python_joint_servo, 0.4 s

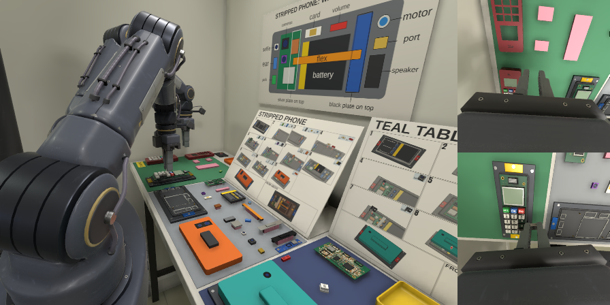R joints -56 66 10 69 -21 65 64, 318 262 70, 0 -1 -100, 15 -99 1, 12. L joints 15 29 -21 82 -8 60 -29, 458 472 91, 0 0 -100, 0 -100 0, 18. Torso joints 459. Base. Camera 114 -512 348, 48 83 -28, 87 -50 3
right.servo_j([-0.974, 1.148, 0.170, 1.205, -0.360, 1.140, 1.123])
right.gripper.move(0.012)
left.servo_j([0.255, 0.501, -0.358, 1.436, -0.144, 1.042, -0.499])
left.gripper.move(0.018)
torso.move(0.459)
base.move(0.000, 0.000, 0.000)

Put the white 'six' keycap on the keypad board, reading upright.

right.servo_j([-1.026, 1.238, 0.136, 1.098, -0.321, 1.145, 1.277])
right.gripper.move(0.009)
left.servo_j([0.254, 0.502, -0.358, 1.436, -0.144, 1.043, -0.498])
